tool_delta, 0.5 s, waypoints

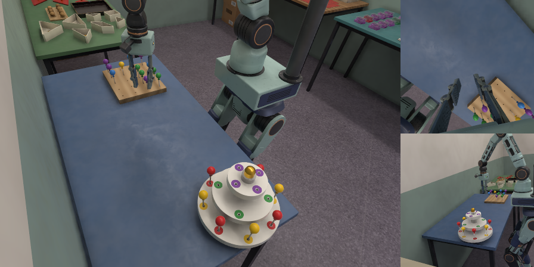R -179 514 779, -1 100 0, -100 -1 4, 40. Base. Camera 701, 5 70 71, 100 -7 0

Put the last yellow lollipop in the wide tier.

R328601530501499501500 B500500500
